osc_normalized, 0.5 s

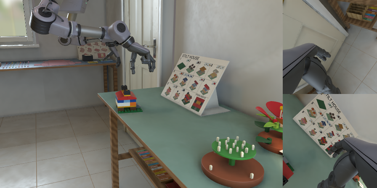R 377 -419 223, 10 -19 -98, 95 32 4, 80, tips 15 -1 124, 25 94 126, 5 94 125, -11 40 66, -27 38 59. L 218 358 152, -47 26 -85, -88 -3 48, 96, tips 15 12 123, 26 -105 124, 5 -106 125, -16 -106 122, -39 -101 104. Base. Camera 232 -1608 428, 11 96 -26, 99 -12 0

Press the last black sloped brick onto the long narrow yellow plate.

[0.102, -0.016, 0.220, -0.137, -0.050, 0.163, -0.66, 0.000, 0.000, 0.000, 0.000, 0.000, 0.000, 0.000, 0.000, 0.000, 0.000, 0.000, 0.000, 0.000, 0.000, 0.000, 0.000, 0.000, 0.000, 0.000, 0.000, 0.000, -1.00, 0.000, 0.000, 0.000, 0.000, 0.000, 0.000, 0.000, 0.000, 0.000, 0.000, 0.000, 0.000, 0.000, 0.000, 0.000, 0.000, 0.000, 0.000]
